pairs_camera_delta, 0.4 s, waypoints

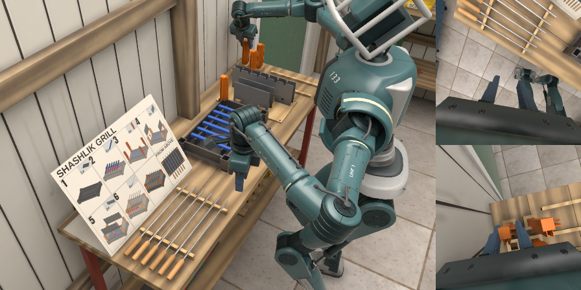R 129 -449 1875, 21 45 87, 86 34 -38, 30. L 63 96 1123, -1 75 67, 26 -64 72, 37. Base. Camera 1041, 0 -75 -67

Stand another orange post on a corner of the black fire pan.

R: position x=+0 y=-22 z=-20 rotation rx=+0.0 ry=-0.1 rz=+0.1 grip=-30 | L: position x=+0 y=+0 z=+0
